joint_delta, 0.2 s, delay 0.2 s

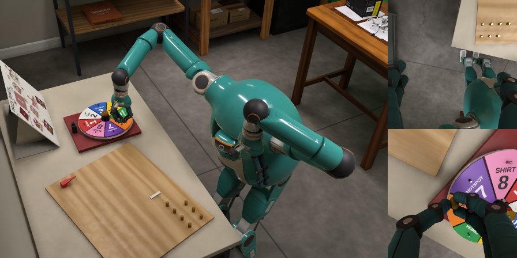R joints 63 115 -51 119 103 -74 82, 368 -450 121, 2 -5 -100, 57 -82 6, 1, tips 0 -10 146, 12 9 147, -12 8 146. L joints 157 93 -92 108 -48 115 -35, 330 291 411, 0 0 -100, 0 -100 0, 126, tips 0 75 145, 12 -74 147, -12 -74 147. Torso joints 435. Base. Camera 1069 927 1426, -47 -58 -67, -79 61 3

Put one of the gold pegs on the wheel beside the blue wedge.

R502536401315552527509499t500503498i500495498m500499499 L500500500500500501500500 B500500500
